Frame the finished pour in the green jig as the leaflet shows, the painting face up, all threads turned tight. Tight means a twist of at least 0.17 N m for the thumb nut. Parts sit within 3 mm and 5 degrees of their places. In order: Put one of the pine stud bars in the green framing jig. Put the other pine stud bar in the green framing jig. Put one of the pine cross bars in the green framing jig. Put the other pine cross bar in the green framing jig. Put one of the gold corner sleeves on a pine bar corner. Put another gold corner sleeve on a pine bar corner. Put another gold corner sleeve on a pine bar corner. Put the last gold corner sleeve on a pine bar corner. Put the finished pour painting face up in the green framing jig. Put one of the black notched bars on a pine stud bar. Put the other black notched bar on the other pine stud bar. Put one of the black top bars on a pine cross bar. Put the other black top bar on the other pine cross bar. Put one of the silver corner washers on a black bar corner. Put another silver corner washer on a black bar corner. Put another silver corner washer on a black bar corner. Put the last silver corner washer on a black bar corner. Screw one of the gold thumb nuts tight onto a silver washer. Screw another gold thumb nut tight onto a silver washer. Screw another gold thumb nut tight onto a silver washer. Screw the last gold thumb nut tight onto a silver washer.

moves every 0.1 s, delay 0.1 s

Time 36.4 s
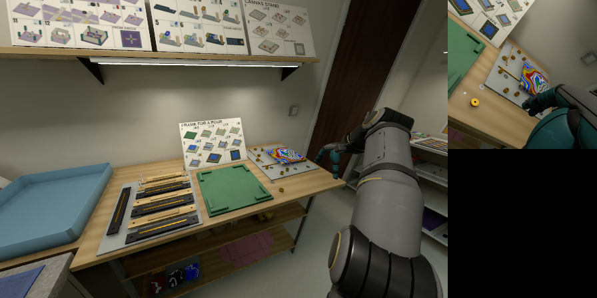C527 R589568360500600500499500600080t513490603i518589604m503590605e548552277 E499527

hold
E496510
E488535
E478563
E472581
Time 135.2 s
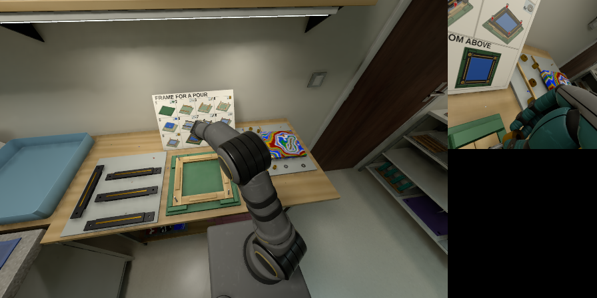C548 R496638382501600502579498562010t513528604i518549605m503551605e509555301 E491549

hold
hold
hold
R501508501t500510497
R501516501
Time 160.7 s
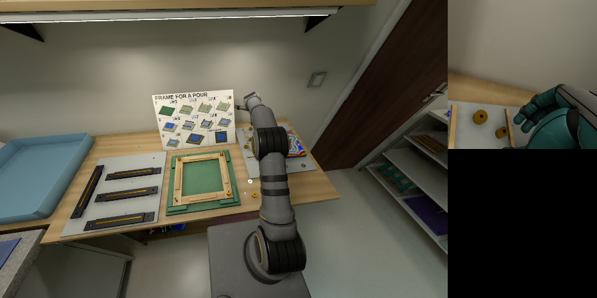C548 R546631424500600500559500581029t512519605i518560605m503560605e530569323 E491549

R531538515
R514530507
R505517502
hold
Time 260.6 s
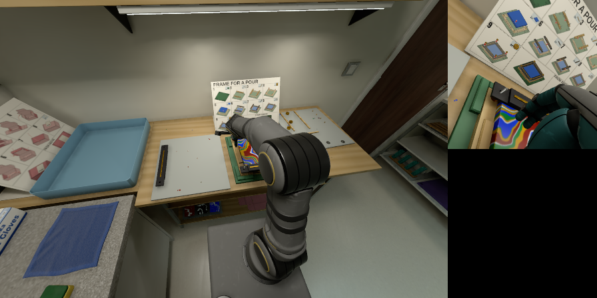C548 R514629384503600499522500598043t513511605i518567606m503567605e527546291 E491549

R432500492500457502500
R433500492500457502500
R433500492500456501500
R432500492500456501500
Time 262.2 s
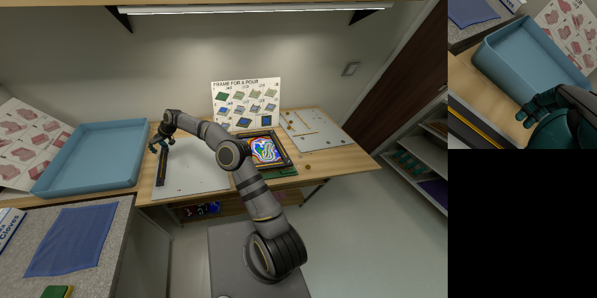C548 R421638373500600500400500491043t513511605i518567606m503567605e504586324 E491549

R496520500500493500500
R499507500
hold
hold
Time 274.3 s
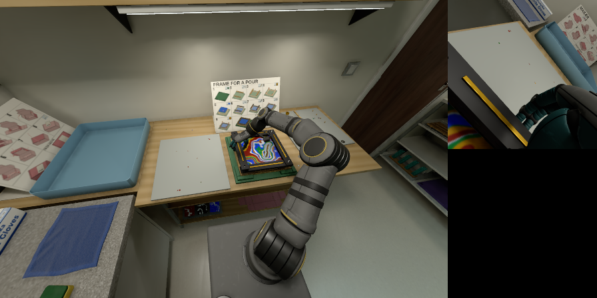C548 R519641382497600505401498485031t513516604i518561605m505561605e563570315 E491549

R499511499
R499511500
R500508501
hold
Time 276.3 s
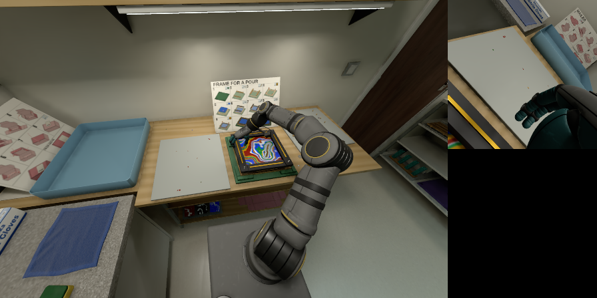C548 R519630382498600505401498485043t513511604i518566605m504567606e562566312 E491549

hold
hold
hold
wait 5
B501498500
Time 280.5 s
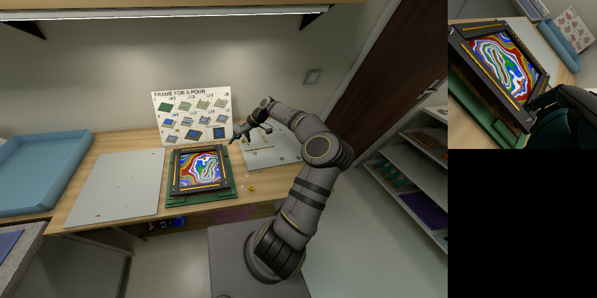C548 R519628382497600505401498485060t512489603i513589604m505536563e562566312 E491549

R535501511499500499500t500512495i500489496
R553505516498501499500t500512488i500488489
R559518518497501499500t500511489i500489488
R553538516497501498500t501512492i501490491
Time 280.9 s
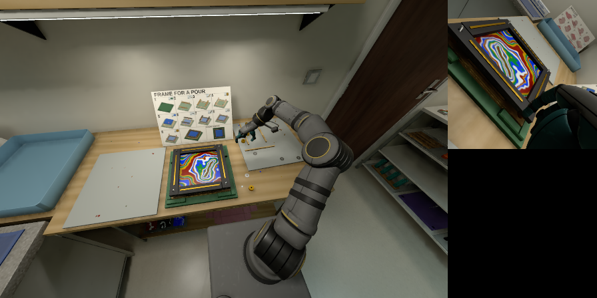C548 R531629385498600504401499485037t513505597i513574598m505536562e565571315 E491549

R537552511497501498500t501510496i501490496
R520554506t500504499i501497500
R508544503t500502499i500498499
R502526501t500502499i501496499
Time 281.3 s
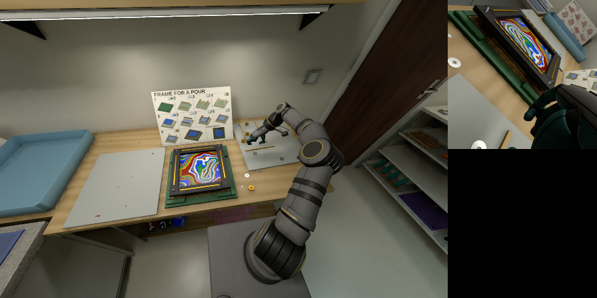C548 R542642388499600500401499486022t514515591i514564592m505536562e567579319 E491549

R500512500t501511497i502487495m500500498
Rt500501500i500498500m500501500
Rt500505499i500494499m500500499
Rt500496501i499506502m500500501
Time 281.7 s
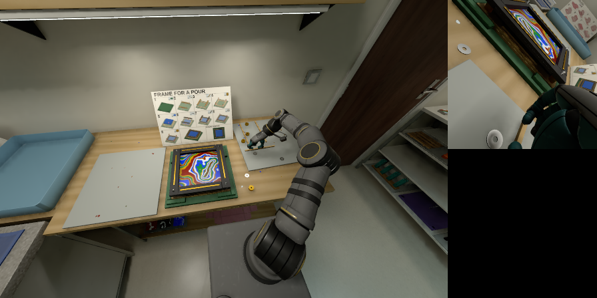C548 R542649389500600500401500486014t514520590i515557590m505536561e567582320 E491549

R500500500
R502509497
R503519493499500500500
R503525493
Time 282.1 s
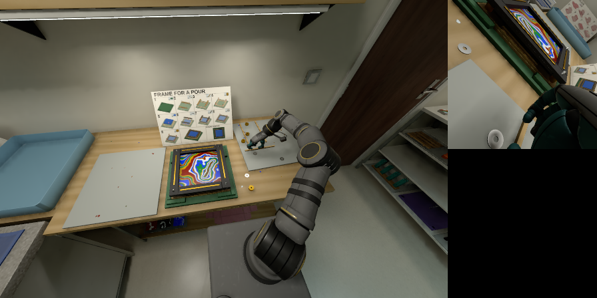C548 R543650389500600500401500486018t514518590i514561591m505536562e568582320 E491549

R501524495
R500517498
hold
hold
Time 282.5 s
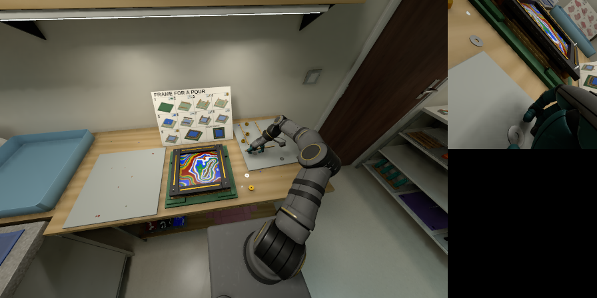C548 R543657387500600499401500487019t514517590i514562591m505536562e569584320 E491549

hold
Rt500502500i500498500
Rt500505500i500496501
hold
Ri500496501
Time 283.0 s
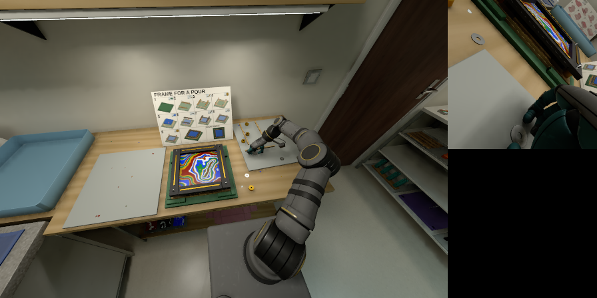C548 R543658387500600500401500487014t514521590i514559591m505536562e569584320 E491549

Ri501495500
Rt501501500
Rt501502500i501495500
Rt501503500i500496501
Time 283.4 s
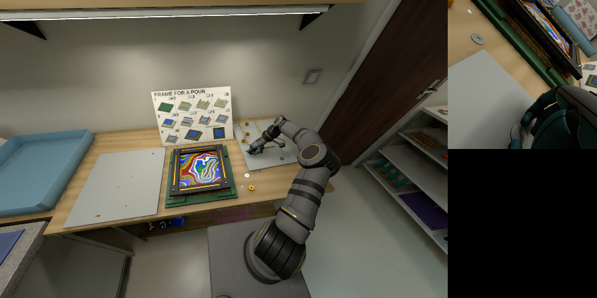C548 R543658387500600500401500487010t514523590i515555591m505536562e569584320 E491549

Ri500496501
Rt500500499i500499500
Rt500502498i501497498m500500498
Rt500503498m500500497
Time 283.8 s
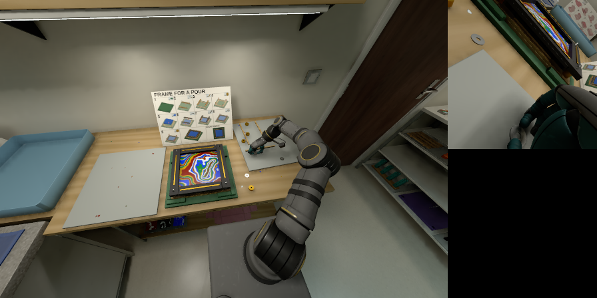C548 R543658387500600500401500487009t515523591i515553592m505536562e569584320 E491549

Rt500505499i500496499
R500497500t500504499m500500497
R500493500
R500489500m500500497
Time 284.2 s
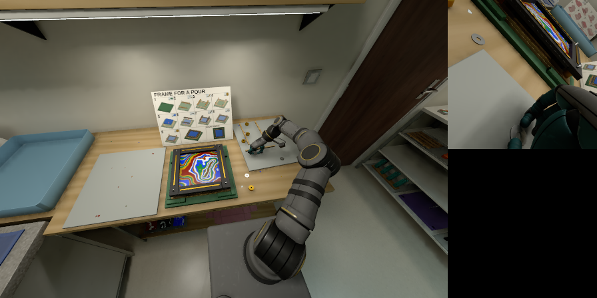C548 R543657387500600499401500486008t515523591i515553592m505536558e569584320 E491549

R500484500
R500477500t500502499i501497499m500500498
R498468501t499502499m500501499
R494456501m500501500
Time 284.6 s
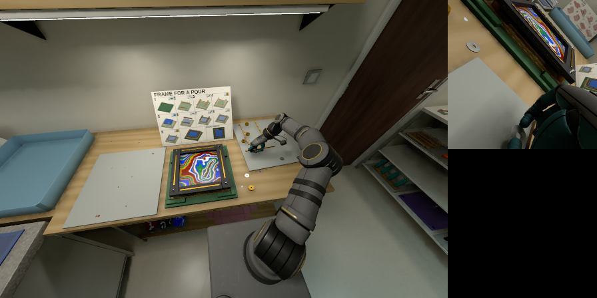C548 R543652387500600500401500486008t515523591i515553592m505536556e569582319 E491549

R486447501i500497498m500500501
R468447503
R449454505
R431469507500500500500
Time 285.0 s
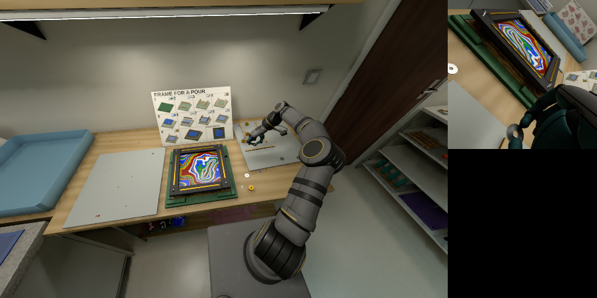C548 R535634388500600500401500487006t514525590i515551591m505537556e564574318 E491549

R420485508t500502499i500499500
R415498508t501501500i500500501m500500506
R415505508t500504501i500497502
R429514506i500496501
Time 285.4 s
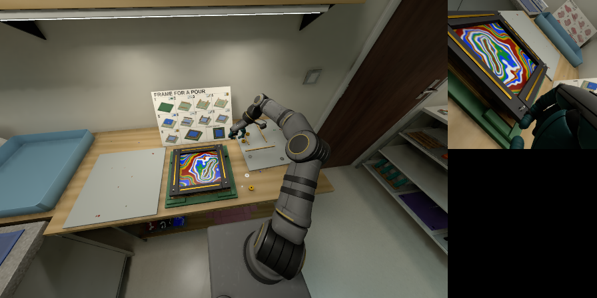C548 R513631390500600500401500487004t514526590i515551591m505536559e556573321 E491549

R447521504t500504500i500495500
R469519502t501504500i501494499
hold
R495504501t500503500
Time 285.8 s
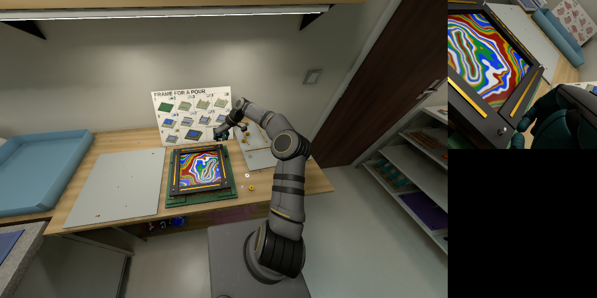C548 R496637391500600499401500487000t515531590i516545592m505536562e548576326 E491549

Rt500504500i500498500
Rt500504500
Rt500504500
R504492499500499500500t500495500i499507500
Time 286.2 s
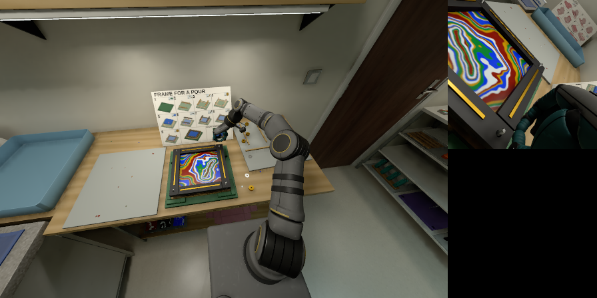C548 R495637392500600500401500487000t515534591i516544592m505536562e547577326 E491549

R510479498500498500500t500489500i499513500
R527472495500495500500t499484500i498517500
R551475492500492500500t499486500
R572486488500490500500i499507499
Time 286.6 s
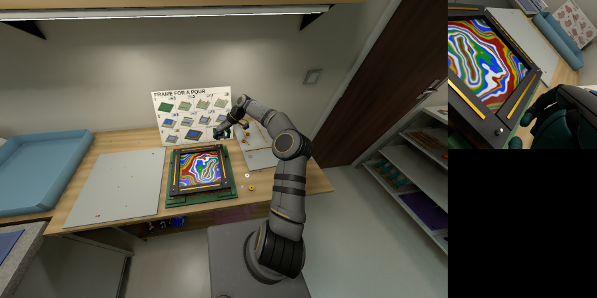C548 R500632391500600500401500484011t514523591i514557592m505536562e548575325 E491549

R585497486500488500500t500496499
R583513485500487500500
R575533487499487500500
R556548490499489500500
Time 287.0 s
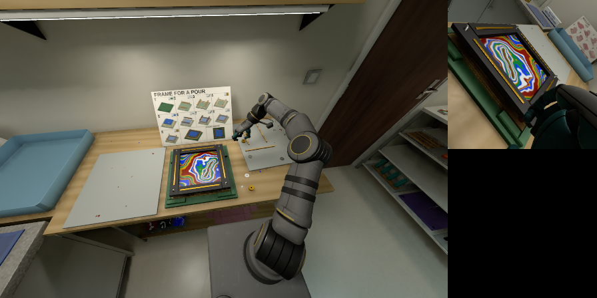C548 R525631387500600501404500471019t514517590i514561591m505536562e558573321 E491549

R534554494499492500500
R515545497500494499500
R505528499
hold
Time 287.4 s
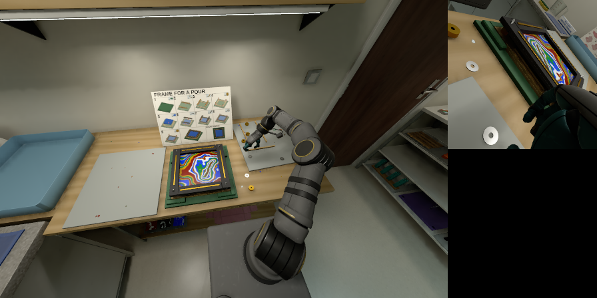C548 R536648384500600500408500462019t514517590i514561591m505536562e563581322 E491549

R500503500500500500500
hold
hold
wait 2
R499506495
